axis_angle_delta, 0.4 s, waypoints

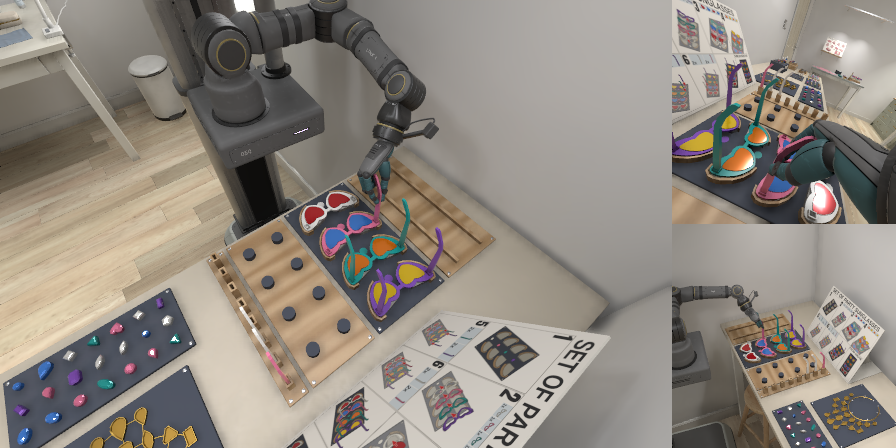R 480 142 923, 43 -3 -90, -1 -100 3, 0, tips 14 34 104, 14 47 105, 6 38 53. Base. Camera 799 -150 1434, -50 29 -82, 52 85 -2

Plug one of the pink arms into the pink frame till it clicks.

position: 0.0 0.0 -0.3; rotation: 0.13 0.71 -0.69 0.3; gripper: 0.4; thumb: 0.1 -0.7 0.0; index: -0.1 0.7 0.0; middle: 0.0 0.0 0.0
base: 0.0 0.0 0.0
